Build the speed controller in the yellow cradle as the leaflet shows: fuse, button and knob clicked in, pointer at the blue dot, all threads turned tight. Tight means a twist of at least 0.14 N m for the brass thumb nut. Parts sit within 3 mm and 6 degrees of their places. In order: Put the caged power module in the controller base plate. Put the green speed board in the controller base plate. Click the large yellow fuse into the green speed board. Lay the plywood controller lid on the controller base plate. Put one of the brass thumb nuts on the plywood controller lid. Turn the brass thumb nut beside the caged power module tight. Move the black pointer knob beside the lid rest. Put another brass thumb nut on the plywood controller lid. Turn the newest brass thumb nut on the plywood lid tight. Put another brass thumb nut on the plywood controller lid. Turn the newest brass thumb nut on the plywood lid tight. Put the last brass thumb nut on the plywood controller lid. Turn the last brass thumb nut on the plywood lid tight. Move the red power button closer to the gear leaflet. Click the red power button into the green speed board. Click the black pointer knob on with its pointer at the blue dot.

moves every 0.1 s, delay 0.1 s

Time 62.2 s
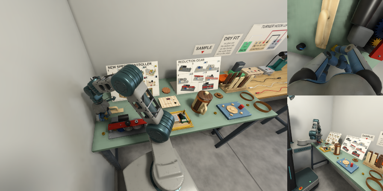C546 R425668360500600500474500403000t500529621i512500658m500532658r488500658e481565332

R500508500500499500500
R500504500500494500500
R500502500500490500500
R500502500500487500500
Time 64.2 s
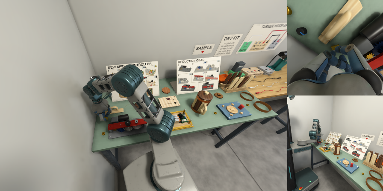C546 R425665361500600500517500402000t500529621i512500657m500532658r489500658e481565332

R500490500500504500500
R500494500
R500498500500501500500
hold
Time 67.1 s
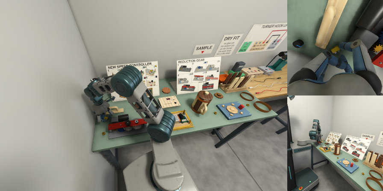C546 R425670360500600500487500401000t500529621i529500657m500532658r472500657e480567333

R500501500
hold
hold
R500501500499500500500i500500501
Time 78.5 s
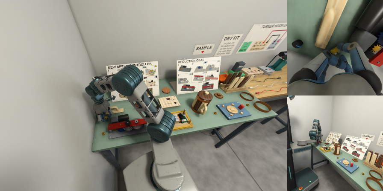C546 R426669361500600496487496401000t500529621i521500659m500532658r479500659e481566334

R501482501
R501483501
R501486500
R501490500
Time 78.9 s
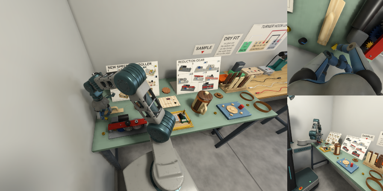C546 R426661361499600496487496401000t500529621i520500659m500532658r480500659e484564333

R500494500
R500498500
hold
hold
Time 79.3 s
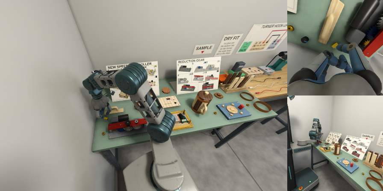C546 R426658361500600496487496401000t500529621i520500659m500532658r480500659e485563332

hold
Ri503500500r497500500
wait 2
Ri503500500r497500500
Ri503500500r497500500
Ri503500500r497500500
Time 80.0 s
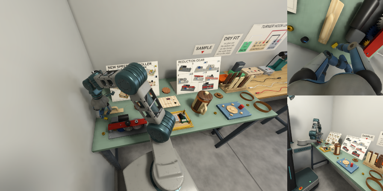C546 R426658361500600496487496401000t500529621i523500659m500532658r477500659e485563332

Ri503500500r497500500
Ri503500500r497500500
Ri503500500r497500500
hold
Ri501500499r499500499
hold
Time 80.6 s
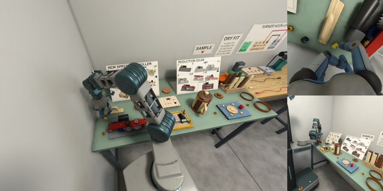C546 R426658361500600496487496401000t500529621i528500659m500532658r472500659e485563332

Ri498500498r502500498
R499502499501497500500
R498506497502494500500i499500499r501500499
R497511496502492500500
R497515497502492500500
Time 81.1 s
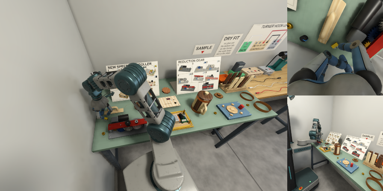C546 R426660360500600498493498400000t500529621i526500657m500532658r474500657e484563332

R498517498502495500500
R499516498501498500500
R500513499
R500509500
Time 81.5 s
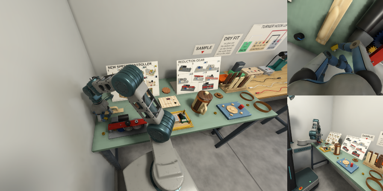C546 R425667359500600500499500400000t500529621i526500657m500532658r474500657e481565332

R500505501
hold
hold
hold
R500504500
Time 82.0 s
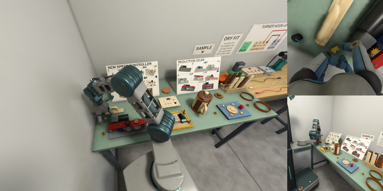C546 R425669359500600500499500400000t500529621i526500657m500532658r474500657e480566332

R500509500
R500511500
R500509499
R500505499
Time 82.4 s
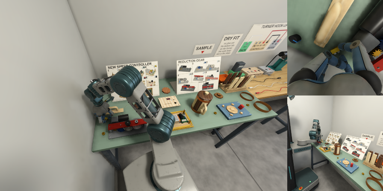C546 R425672359500600500499500400000t500529621i526500657m500532658r474500657e479567333

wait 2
R500501500
R500499500i501500501r499500501
Ri500500501
R500499500
Ri499500500r501500500
hold
Ri498500500r502500500
Rr502500500
Ri498500500r502500500
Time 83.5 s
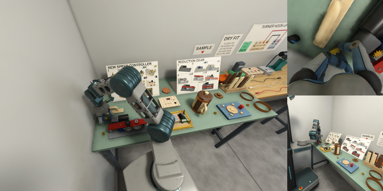C546 R425672359500600500499500400000t500529621i525500658m500532658r474500658e479567333

Ri498500500r502500500
Ri498500500r502500500
Ri498500500r502500500
Ri498500500r502500500
Ri498500500r502500500
hold
Ri498500500r502500500
hold
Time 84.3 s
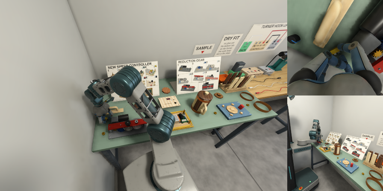C546 R425672359500600500499500400000t500529621i523500659m500532658r477500659e479567333

Ri497500500
Rr503500500
hold
R499501502500498500500
R499501503500496500500
R499501505500495500500
R499501506500494500500r506500498
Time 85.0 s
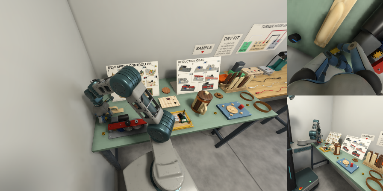C546 R425672360500600500503500400000t500529621i523500660m500532658r477500659e479567333

R499501506500494500500
R499501506500494500500i497500499
R499501505500494500500
R499501504500495500500
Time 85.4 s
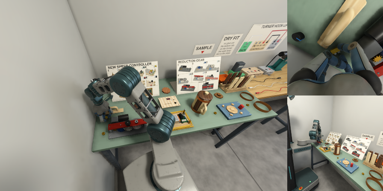C546 R424672362500600500512500401000t500529621i523500660m500532658r478500659e478568334

R499501503
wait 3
Ri503500500r498500500
Ri502500500
Ri502500500r498500500
Ri503500500r498500500
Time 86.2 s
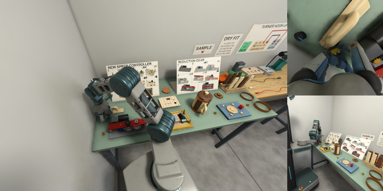C546 R424672363500600500515500401000t500529621i524500659m500532658r477500659e478568335

Rr498500500
Ri504500501r498500500
Ri502500501r497500500
Ri500500501r497500501
Ri498500500
Ri498500500r499500500
